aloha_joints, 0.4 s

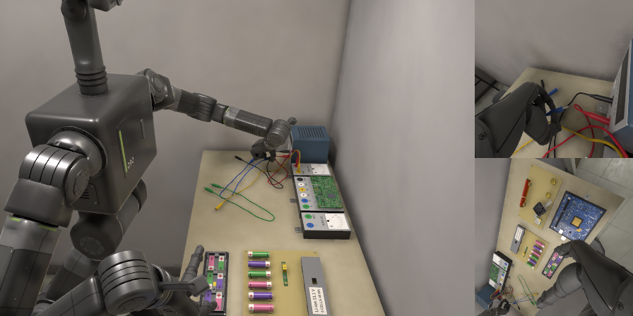R joints -11 49 30 133 91 -95 120, 302 -264 252, 19 94 -29, 23 -33 -92, 96, tips 15 -12 123, 21 106 124, 4 106 125, -13 107 122, -28 104 102. L joints 27 57 -36 88 37 -114 165, 356 529 45, 17 21 -96, 83 -55 3, 0, tips 18 -35 106, 19 -55 108, 7 -45 64, -10 -43 57, -22 -41 51. Torso joints 374. Base. Camera 441 -748 835, -13 84 -52, 99 16 1
[0.464, 0.986, -0.631, 1.528, 0.638, -1.993, 2.879, 0.00, 0.018, -0.035, 0.106, 0.019, -0.055, 0.108, 0.007, -0.045, 0.064, -0.010, -0.043, 0.057, -0.022, -0.041, 0.051, -0.197, 0.857, 0.531, 2.321, 1.588, -1.663, 2.095, 1.00, 0.015, -0.012, 0.123, 0.021, 0.106, 0.124, 0.004, 0.106, 0.125, -0.013, 0.107, 0.122, -0.028, 0.104, 0.102, 0.374, 0.000, 0.000, 0.000]

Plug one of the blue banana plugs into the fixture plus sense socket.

[0.368, 1.094, -0.557, 1.696, 0.759, -1.920, 2.795, 0.00, 0.019, -0.044, 0.102, 0.021, -0.046, 0.103, 0.007, -0.045, 0.063, -0.011, -0.043, 0.056, -0.021, -0.040, 0.052, -0.197, 0.858, 0.530, 2.321, 1.588, -1.663, 2.096, 1.00, 0.015, -0.012, 0.123, 0.021, 0.106, 0.124, 0.004, 0.106, 0.125, -0.013, 0.107, 0.122, -0.028, 0.104, 0.102, 0.374, 0.000, 0.000, 0.000]
